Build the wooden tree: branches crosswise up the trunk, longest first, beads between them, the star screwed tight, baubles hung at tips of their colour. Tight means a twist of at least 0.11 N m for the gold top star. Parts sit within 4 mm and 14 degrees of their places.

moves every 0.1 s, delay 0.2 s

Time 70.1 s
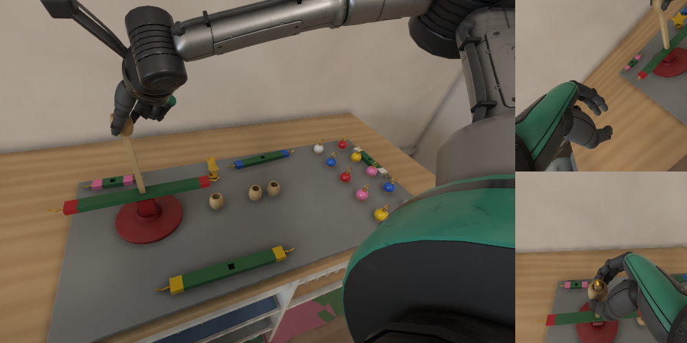C541 R446561345445584500501500600029t515524624i524568625m507568625r490542557l478541552e555500324 L389553283500600500514500401026t515473624i524433625m506432625r490460566l478461560e387536181 E460534

R501540500
R500540500
R501540500
R501537500
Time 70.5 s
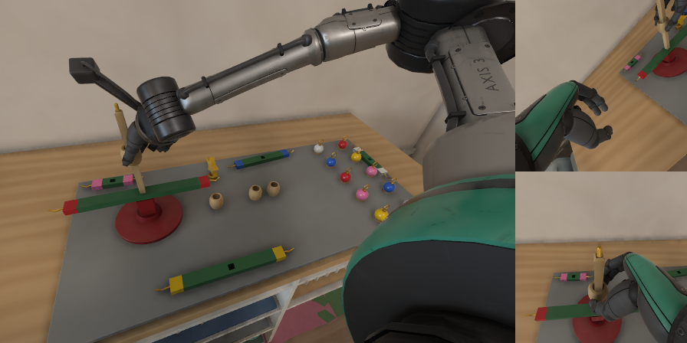C541 R446578345445584500501500600029t515524624i524568625m507568625r490542557l478541552e550506327 L389553283500600500514500401026t515473624i524433625m506432625r490460566l478461560e387536181 E460534

R501533499
R500522499
R500511500
R500504500
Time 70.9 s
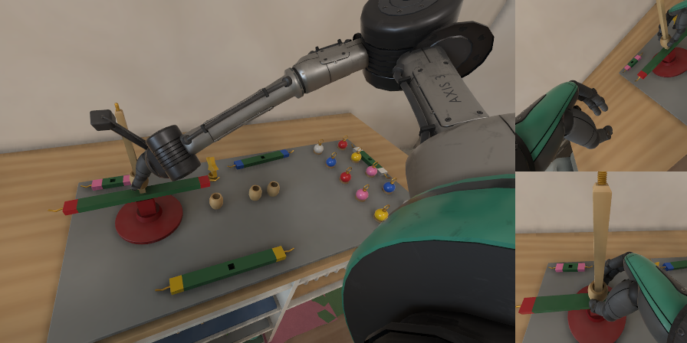C541 R446595345445584500501500600029t515524624i524568625m507568625r490542557l478541552e545513330 L389553283500600500514500401026t515473624i524433625m506432625r490460566l478461560e387536181 E460534

hold
hold
hold
Rt500504500i500498500m500498500
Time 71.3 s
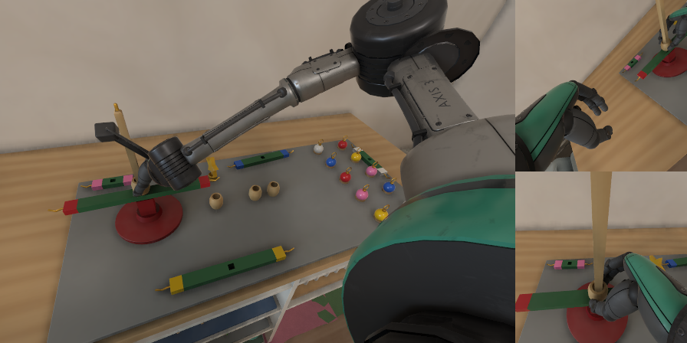C541 R445598345445583500501500600029t515524624i524568625m507568625r490542557l478541552e544515331 L389553283500600500514500401026t515473624i524433625m506432625r490460566l478461560e387536181 E460534

Rt499500500i500501500m500500501
Rt500499500m500501500
R501500500t500498500i500502500m500502500
R503496500t500498500i500502500m500502499
R506491500t500497500i500503500m500503500
R511485499t500492500i500508500m500509500r500499502l500499502
R516479500t500493500r500498506l500500503
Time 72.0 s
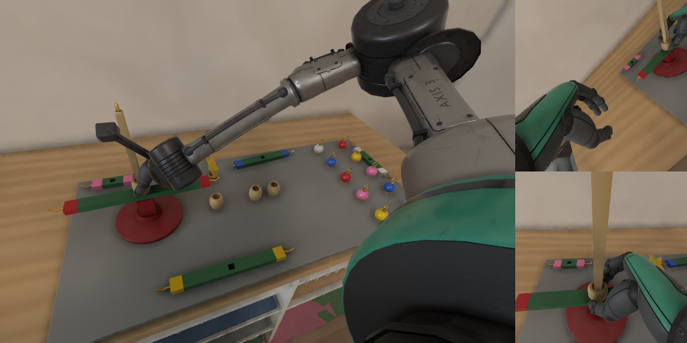C541 R446597345445584500501500600034t515522624i524571625m507570625r490542557l478541552e545515331 L389553283500600500514500401026t515473624i524433625m506432625r490460566l478461560e388536181 E460534

R524476500l500499503
R532475500i499502500
R539475500r500500502l501498503
R541477500r500500502
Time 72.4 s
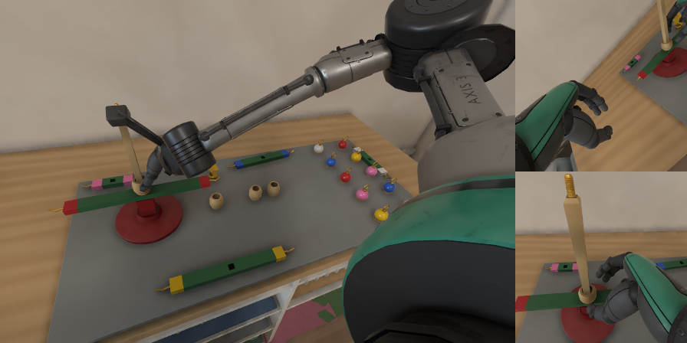C541 R453589345445584500501500600049t515515624i524578625m507579625r490540562l478541555e555511329 L389553283500600500514500401026t515473624i524433625m506432625r490460566l478461560e388536181 E460534

R533483499r500500502l501499503
R521489499r500500502
R509495500r500500502
R502498500l500500501
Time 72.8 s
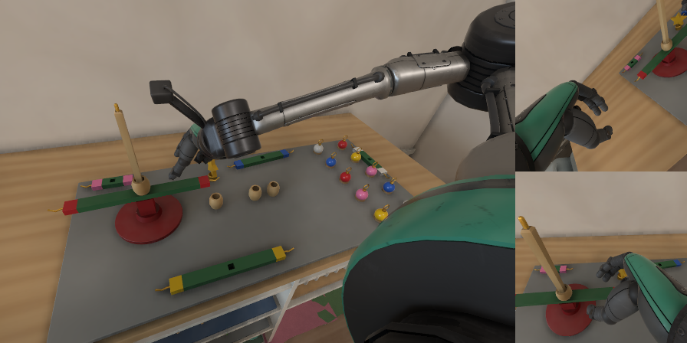C541 R469580345445583500501500600050t515514624i523579625m507579625r490540564l479539558e576514323 L389553283500600500514500401026t515473624i524433625m506432625r490460566l478461560e387536181 E460534

hold
hold
hold
R501500500
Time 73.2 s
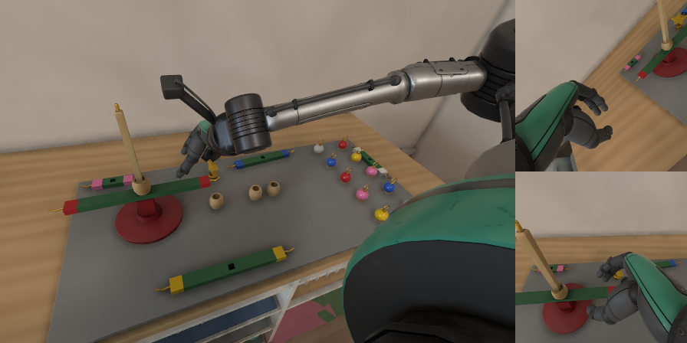C541 R472579345445584500501500600050t515514624i523579625m507579625r490540566l479539559e580516322 L389553283500600500514500401026t515473624i524433625m506432625r490460566l478461560e388536181 E460534

R503501502500499498500
R506502503501498496500
R510503505502498494500
R513504506502498493500
R516505507502498491500
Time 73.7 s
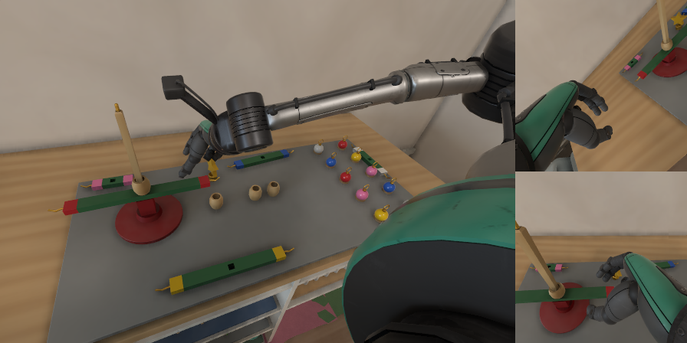C541 R473579346448585500500500600050t515514624i523579625m507579625r490540566l479539559e581516321 L389553283500600500514500401026t515473624i524433625m506432625r490460566l478461560e388536181 E460534

R519506507503497489500
R521507507503495487500e508500495
R524509507502494485500e509498494
R527509507501493484500
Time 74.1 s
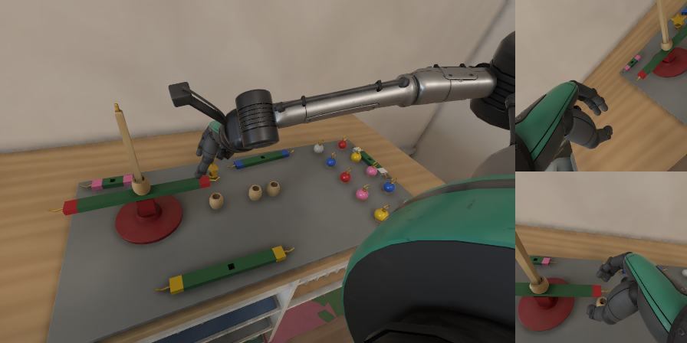C541 R480582349459591501496497600050t515514624i523579625m507579625r490540566l479539559e584518320 L389553283500600500514500401026t515473624i524433625m506432625r490460566l478461560e387536181 E460534

R529510505499492483500
R529511502498490482500e510505494
R530512500497488481500e510504494
R530513497496486481500e509506494
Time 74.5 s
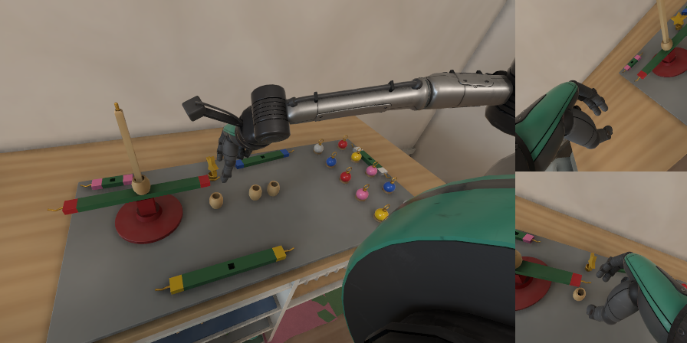C541 R493586352481598499485498599050t515514624i523579625m507579625r490540566l479539559e589520317 L389553282500600500514500401026t515473624i524433625m506432625r490460566l478461560e388536181 E460534

R529514494494484482500e509509494
R528514491492481482500
R526513488491478483500e507511495
R524512485490475484500e508514495
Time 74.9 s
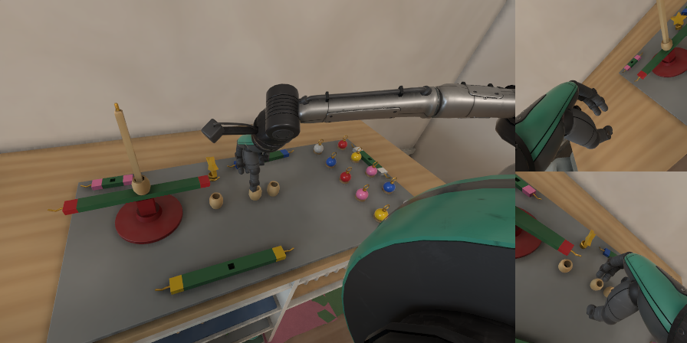C541 R506592350509599492466511594050t515514624i523579625m507579625r490540566l479539559e593523315 L389553283500600500514500401026t515473624i524433625m506432625r490460566l478461560e387536181 E460534

R521512483488473486500e506515496
R517512481487471487500e503517499
R514511479486468489500e501519500 Le500501499
R510510479485465492500
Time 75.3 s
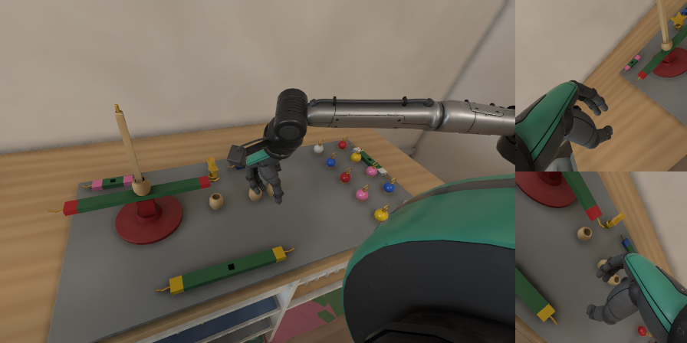C541 R518597344536592485441535573050t515514624i523579625m507579625r490540566l479539559e596529313 L389553283500600500514500401026t515473624i524433625m506432625r490460566l478461560e387536181 E460534

R506507480485463495500e499519501
R504507479485462497500e496519503 Le500503501
R500505480486461499500e493516505
R497503481486460501500e492515506
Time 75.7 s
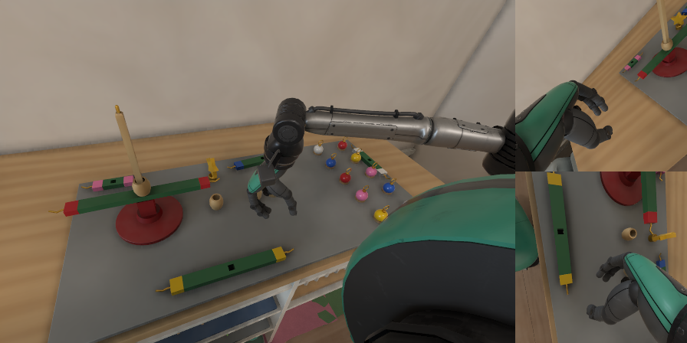C541 R523602335554583489421555528050t515514624i523579625m507579625r490540566l479539559e596537313 L389554283500600500514500401026t515473624i524433625m506432625r490460566l478461560e387537181 E460534

R496504480486459503500e492515506
R494501483486459505500e491512507 Le500496498
R493501484486460506500e489511508
R492500485487461507500e488509508
